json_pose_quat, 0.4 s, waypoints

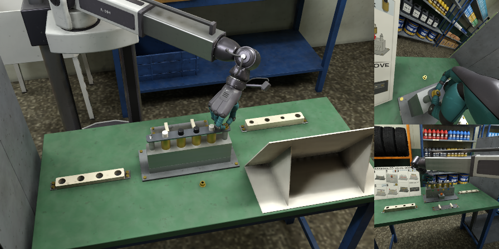R 643 431 146, 1 1 -100, 55 -83 0, 0, tips 17 34 104, 20 62 105, 7 31 72, -8 28 66, -16 31 57. Base. Camera 1531 130 1014, -72 14 -68, 21 98 -1
{"arm": {"position": [0.643, 0.431, 0.146], "rotation": [0.002, -0.957, -0.290, -0.005], "gripper": 0.000, "thumb": [0.017, 0.034, 0.104], "index": [0.020, 0.062, 0.105], "middle": [0.007, 0.031, 0.072], "ring": [-0.008, 0.028, 0.066], "little": [-0.016, 0.031, 0.057]}, "base": [0.000, 0.000, 0.000]}

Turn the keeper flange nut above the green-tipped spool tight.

{"arm": {"position": [0.645, 0.430, 0.146], "rotation": [0.001, -0.728, -0.685, -0.006], "gripper": 0.003, "thumb": [0.017, 0.030, 0.105], "index": [0.020, 0.065, 0.105], "little": [-0.016, 0.031, 0.058]}}
